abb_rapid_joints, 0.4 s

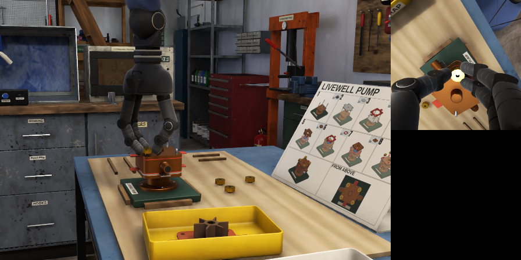R joints 119 21 -112 132 -64 12 69, 529 -16 138, 1 0 -100, -63 78 0, 14, tips 0 -19 177, 15 17 178, -15 19 178. Torso joints 657. Base. Camera 152 -927 331, 47 87 -16, 88 -47 1
MoveAbsJ [118.9,21.4,-112.3,131.9,-64.3,12.2,69.0], vmax, fine, tool0;
g_MoveTo 14.3;
Set_thumb [0.0,-19.0,176.7];
Set_index [15.2,16.7,177.8];
Set_middle [-15.2,19.1,178.2];
Set_torso [656.9];
Set_base [0.0,0.0,0.0];

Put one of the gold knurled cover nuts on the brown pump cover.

MoveAbsJ [117.7,21.5,-110.8,131.9,-66.1,12.2,113.7], vmax, fine, tool0;
g_MoveTo 0.1;
Set_thumb [0.0,-13.5,174.8];
Set_index [15.2,16.0,177.7];
Set_middle [-15.2,15.7,177.0];
